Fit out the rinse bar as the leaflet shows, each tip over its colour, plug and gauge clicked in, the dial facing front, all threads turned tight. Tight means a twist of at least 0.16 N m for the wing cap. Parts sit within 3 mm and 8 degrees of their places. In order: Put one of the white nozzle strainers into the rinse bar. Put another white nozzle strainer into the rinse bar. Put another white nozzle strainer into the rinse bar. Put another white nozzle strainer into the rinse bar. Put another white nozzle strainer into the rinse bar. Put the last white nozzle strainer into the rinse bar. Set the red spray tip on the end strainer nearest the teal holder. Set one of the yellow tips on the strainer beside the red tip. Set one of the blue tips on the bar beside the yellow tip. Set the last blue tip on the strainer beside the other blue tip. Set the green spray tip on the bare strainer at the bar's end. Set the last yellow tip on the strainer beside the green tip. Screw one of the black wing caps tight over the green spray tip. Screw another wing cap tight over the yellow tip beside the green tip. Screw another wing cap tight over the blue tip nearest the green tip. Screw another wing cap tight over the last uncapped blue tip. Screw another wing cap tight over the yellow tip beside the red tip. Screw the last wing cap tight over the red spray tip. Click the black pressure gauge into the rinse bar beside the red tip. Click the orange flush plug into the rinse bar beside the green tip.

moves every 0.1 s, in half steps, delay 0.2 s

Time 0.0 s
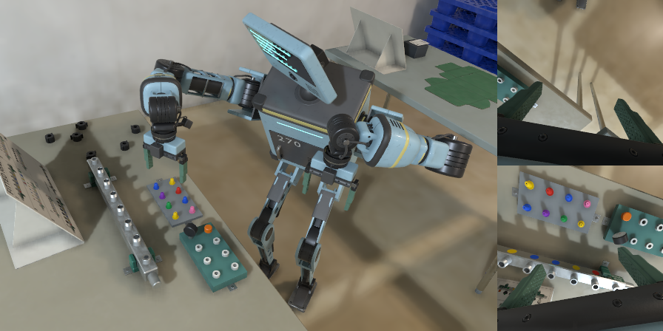C537 R455698492499600500588501453110e445657568 L567687464499600500588501453110e642651471

hold
B503502497
B510508488
B521516476
B531523466
B538527459
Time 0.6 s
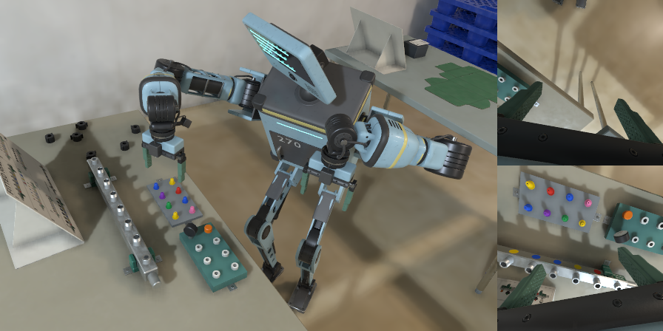C537 R453697492499600499587500451110e445656568 L564687461499600500587501451110e640651468

B541529455
B541529454
B538528456
B532524463
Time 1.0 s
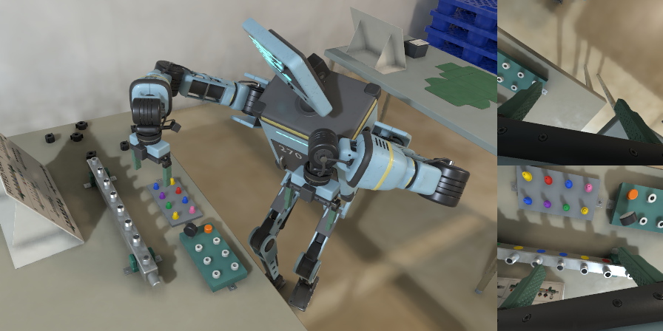C537 R443698488499600500580501440110e445657565 L550687443499600501580501440110e627651443

B524518473
B514510484
hold
hold
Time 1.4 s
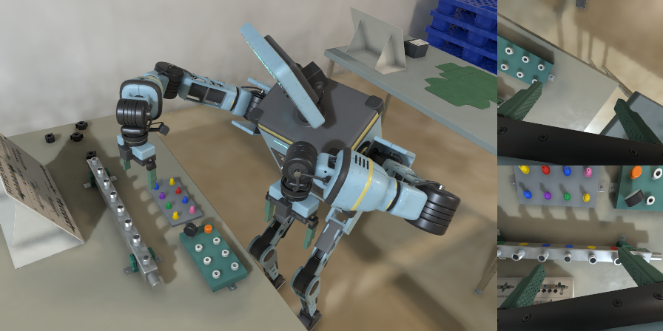C537 R436698486499600500574501433110e445657563 L537687430500600501574501433110e612651421

hold
hold
hold
hold
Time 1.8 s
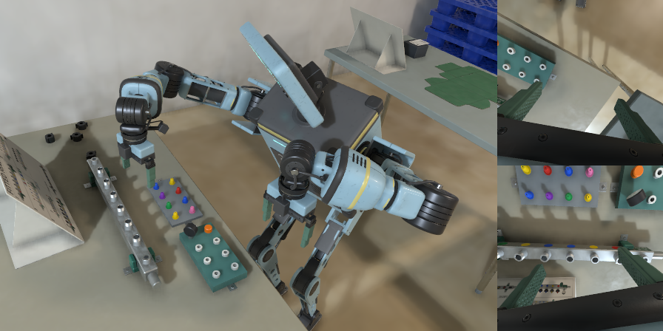C537 R435697487499600500574500432110e445657563 L537687431500600501574501432110e611651419

hold
R519516491500502500460 L520504501
R540534479500506498460 L543506502
R565546461500508498460 L571504503
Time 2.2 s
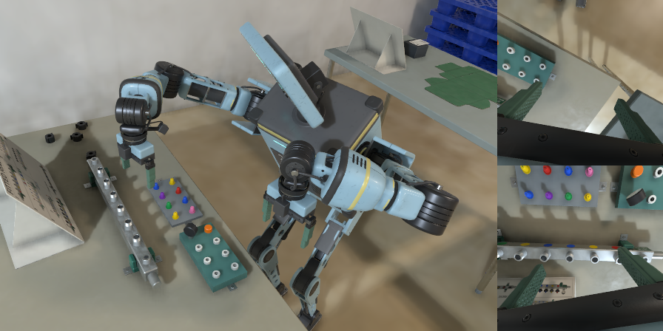C537 R435698487499600500573500432110e445657563 L537687431500600501574501432110e611651419

R586546450500508500460 L592500506
R598546445502508500460e517504443 L602496507
R601544442500510500469e522502439 L598496507500500498500
R601546442500510500500e526504436 L579496506
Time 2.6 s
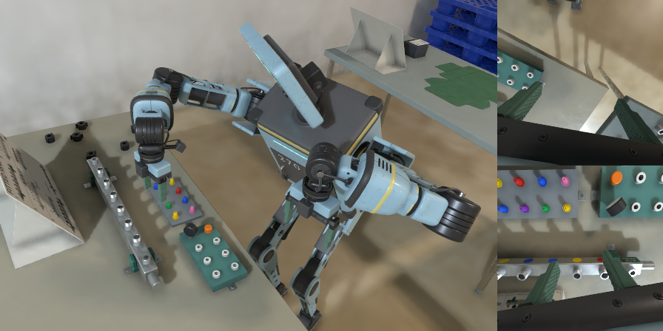C537 R451708478500600500570500428057e445659557 L553688432499600500574501432110e624654418

R600544444500508500500 L557496505
R599542443500508500500 L531496502
R599544443500510498500 L510500501
R599542443498510498500
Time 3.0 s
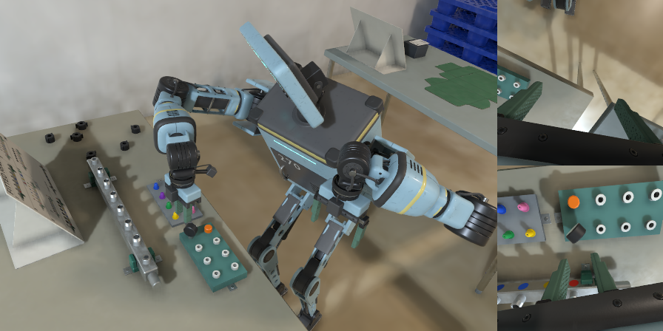C537 R470716467499600500565501424033e451660543 L568687433500600500573500432110e639658420

R600544444498510500500e553514428
R598546445500508500500e563516425
R594546445500508500500
R575544458500508500500
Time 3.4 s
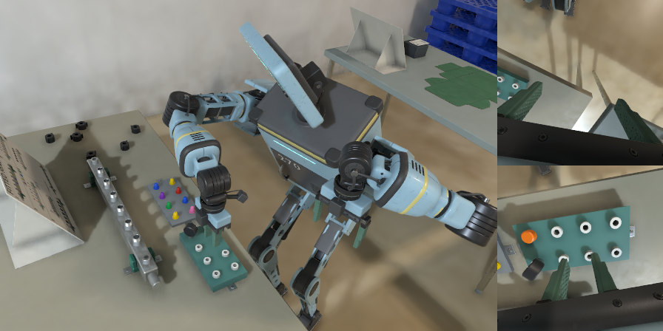C537 R495727454500600500558500419033e461664526 L569687433500600500573500432110e640659420

R551536471498506500500
R524522485498504500500
R507508495
hold
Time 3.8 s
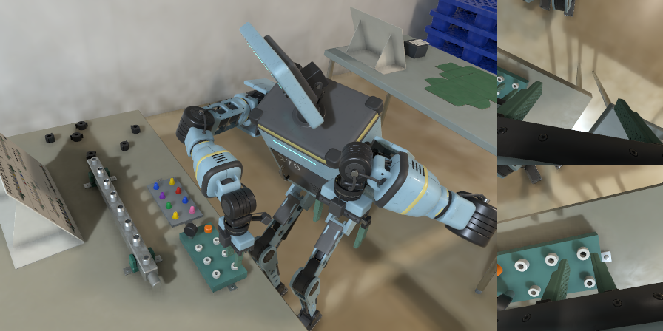C537 R508735446500600500555501416033e473669514 L569687433500600500573500432110e640659420

hold
R500510500
R502522500
R502526500
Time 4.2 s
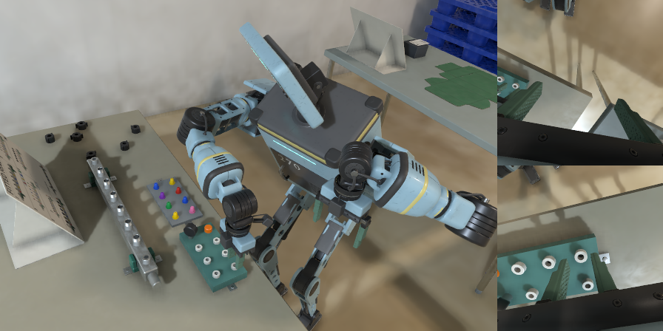C537 R509736446500600500554500416033e474669514 L569687433500600500573500432110e640659420

R500520500
R500514500
R500508500500500500483
R500502500
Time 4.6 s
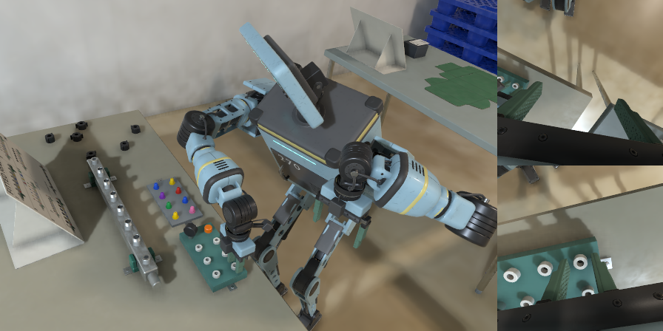C537 R510741445500600500554500416033e474672513 L569687433500600500573500432110e640659420

hold
hold
R500496500
R500476500
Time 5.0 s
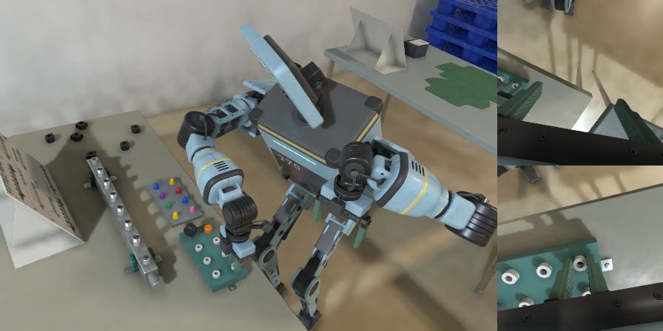C537 R510742445500600500554500416020e474672513 L569687433500600500573500432110e640659420

R496454501
R480444503
R460446505
R431452511
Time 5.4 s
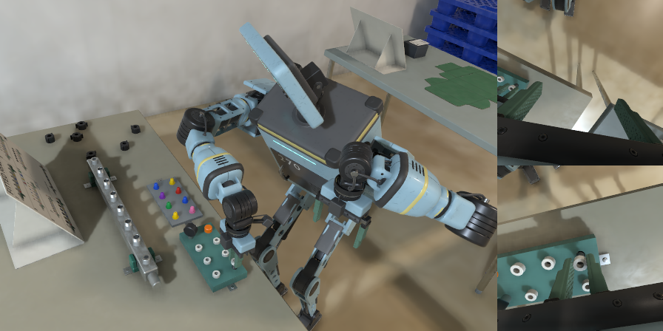C537 R509737445500600500554500416020e474670514 L569687433500600500573500432110e640659420

R403456515e461478539
R391460516e459482544
R389464517e463488541
R387470517e467496537
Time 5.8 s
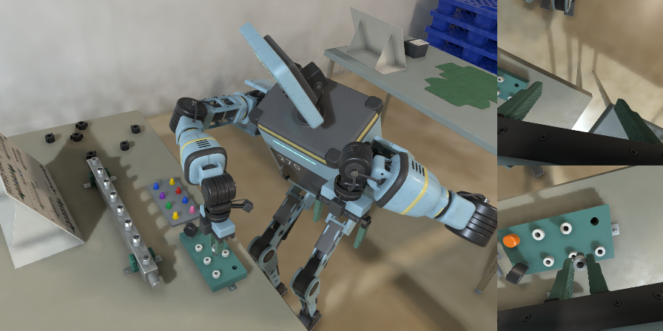C537 R495726447500600500554500416020e467665520 L569687433500600500573500432110e640659420

R387474517e472498532
R387476517e477500527
R385478517500500500500e483500520
R388484519
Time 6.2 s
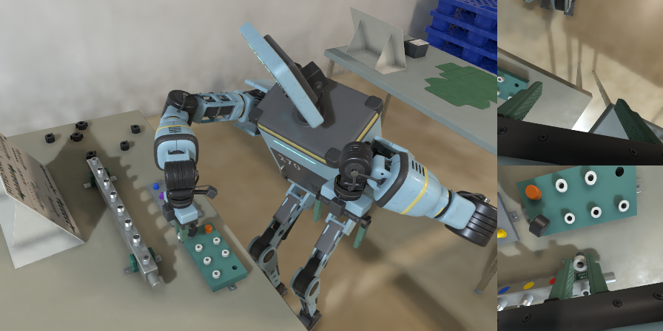C537 R468718451500600500554500416020e460663528 L569687433500600500573500432110e640659420

R389488519
R411500514
R437506508
R468506504
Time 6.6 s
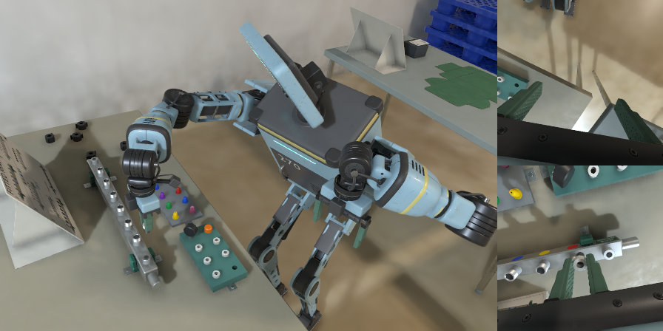C537 R447715455500600500554500416020e457665532 L569687433500600500573500432110e640659420

hold
R500502500
hold
R500502498
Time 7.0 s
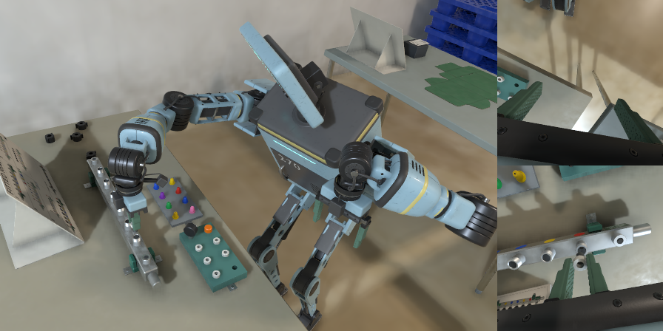C537 R438716456500600500554500416020e457666531 L569687433500600500573500432110e640659420

R504510497
R505520495
R504524497
R500522498
R500514500
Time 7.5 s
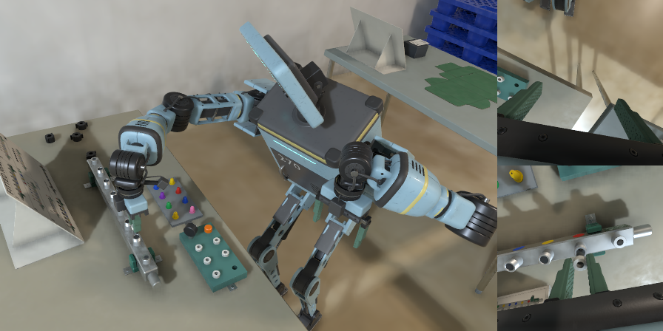C537 R439718455500600500554500416020e456667531 L569687433500600500573500432110e640659420

R500508500
R500504500
hold
hold
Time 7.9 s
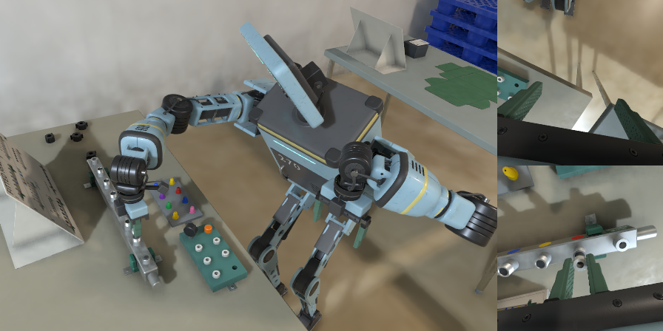C537 R439721455500600500554500416020e456669531 L569687433500600500573500432110e640659420

hold
R500514500
R500526500
R500524500
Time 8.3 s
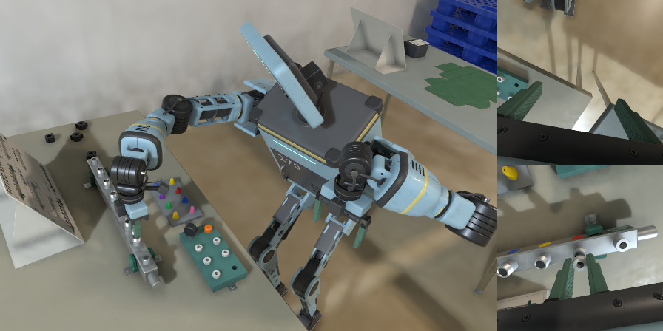C537 R439722455500600500554500416020e456669531 L569687433500600500573500432110e640659420

R500510500500500500513
hold
hold
hold
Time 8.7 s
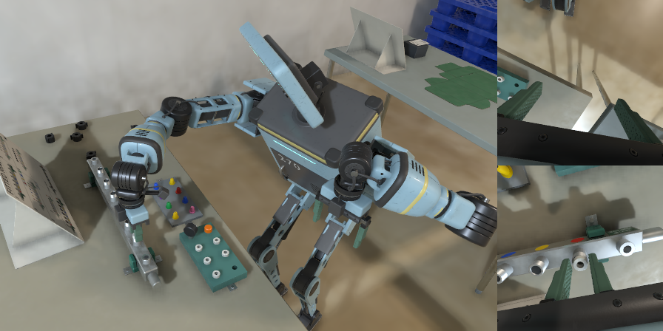C537 R439726455500600500554500416033e455671531 L569687433500600500573500432110e640659420

R500498500
R506484497
R515470494
R547470486
R577480476
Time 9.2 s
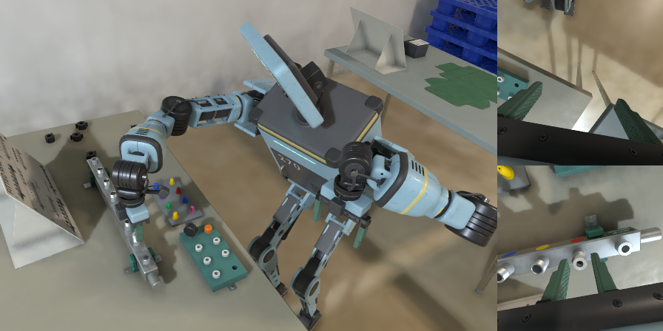C537 R439724455500600500554500416033e456671531 L569687433500600500573500432110e640659420

R597492469
R603502468
R606510466e532490468
R606516466
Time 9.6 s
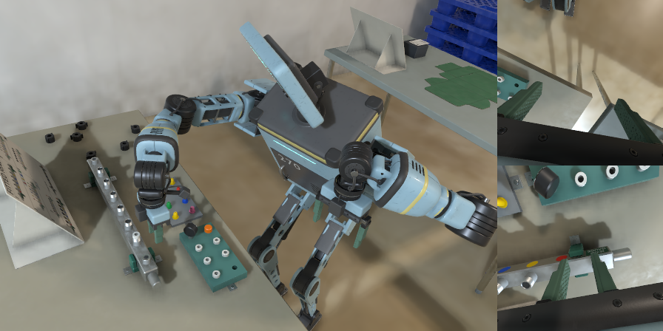C537 R456720450500600500554500416033e459667528 L569687433500600500573500432110e640659420

R605522468
R603528468
R599538469
R589546472
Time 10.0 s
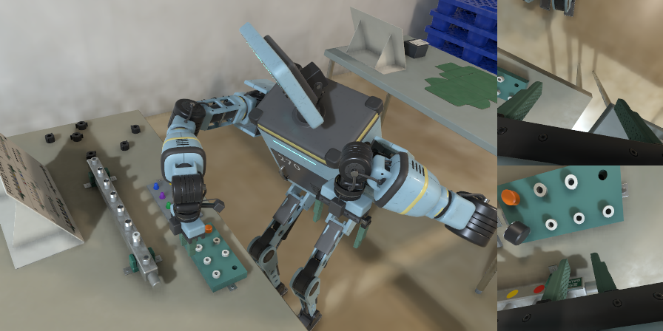C537 R479724443500600500554500416033e466667521 L569687433500600500573500432110e640659420

R564548479
R537544489
R514528496
R504510499
